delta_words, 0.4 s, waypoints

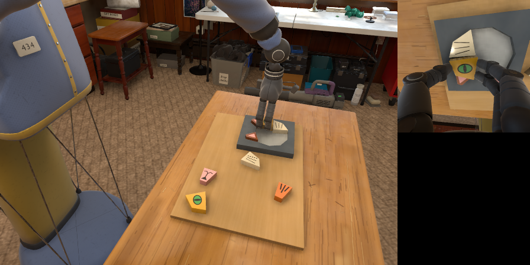R 249 559 862, 4 100 8, -41 9 -91, 50, tips 0 -36 176, 15 37 178, -15 36 178. Base. Camera 1393, 0 58 81, 100 0 0

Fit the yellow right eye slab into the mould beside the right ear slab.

R down 8 away 2 close 15t500509498i500492499m500492498 B500500500
